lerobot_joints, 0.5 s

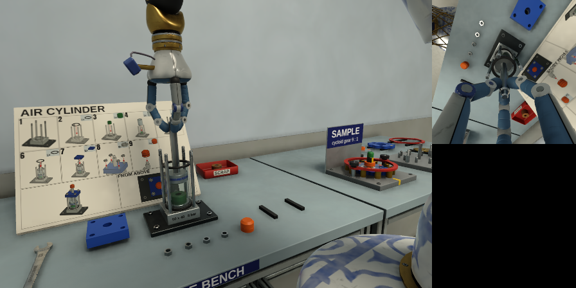R joints -31 23 -16 86 6 71 19, 516 155 1067, 1 0 -100, 100 -10 1, 9, tips 0 -12 146, 12 7 147, -11 7 146. Torso joints 529. Base. Camera 25 334 1126, 85 -49 -20, -51 -86 -4
{"j1.pos": -30.7, "j2.pos": 22.8, "j3.pos": -16.1, "j4.pos": 86.4, "j5.pos": 6.5, "j6.pos": 71.1, "j7.pos": 19.3, "grip.pos": 7, "thumb_x.pos": 0.0, "thumb_y.pos": -12.1, "thumb_z.pos": 146.3, "index_x.pos": 11.6, "index_y.pos": 6.7, "index_z.pos": 146.7, "middle_x.pos": -10.8, "middle_y.pos": 6.6, "middle_z.pos": 145.9, "t1.pos": 528.5, "forward.pos": 0.0, "left.pos": 0.0, "turn_left.pos": 0.0}

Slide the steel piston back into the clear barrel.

{"j1.pos": -30.5, "j2.pos": 24.1, "j3.pos": -15.7, "j4.pos": 90.3, "j5.pos": 6.9, "j6.pos": 65.9, "j7.pos": 19.0, "grip.pos": 8, "thumb_x.pos": 0.0, "thumb_y.pos": 8.2, "thumb_z.pos": 134.1, "index_x.pos": -14.6, "index_y.pos": -11.0, "index_z.pos": 125.8, "middle_x.pos": 13.7, "middle_y.pos": -7.4, "middle_z.pos": 127.3, "t1.pos": 528.6, "forward.pos": -0.1, "left.pos": 0.0, "turn_left.pos": 0.0}
